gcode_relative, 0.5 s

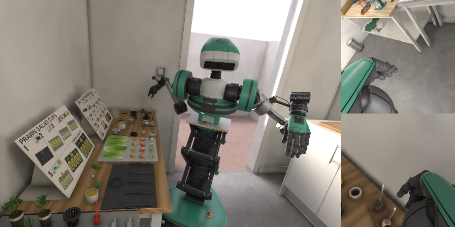R -306 -619 969, 29 -22 -93, -62 -79 0, 36, tips 15 12 124, 15 82 126, 7 44 74, -10 40 66, -22 39 59. L 371 386 1064, 0 0 -100, -100 0 0, 96, tips 15 12 123, 21 -106 124, 4 -106 125, -13 -107 122, -28 -104 102. Base. Camera 1182 157 1397, -88 -33 -33, -38 92 10

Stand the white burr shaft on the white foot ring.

T1 G91 G1 X-17.3 Y-4.4 Z-9.6 A-0.7 B-0.3 C-2.8 S36.0
